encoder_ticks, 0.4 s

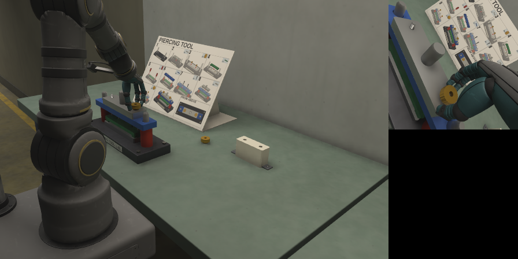R joints -22 2 26 119 -32 29 47, 369 297 145, 0 -2 -100, 90 43 -1, 35, tips 13 16 105, 20 63 106, 5 63 106. Torso joints 545. Base. Camera -139 -573 500, 60 70 -40, 77 -64 2
1795,2075,2343,3402,1680,2373,2582,35,13,16,105,20,63,106,5,63,106,545,0,0,2048

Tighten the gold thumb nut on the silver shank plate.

1934,2096,2361,3379,2331,2354,1576,35,13,16,105,20,63,106,6,63,105,545,0,0,2048
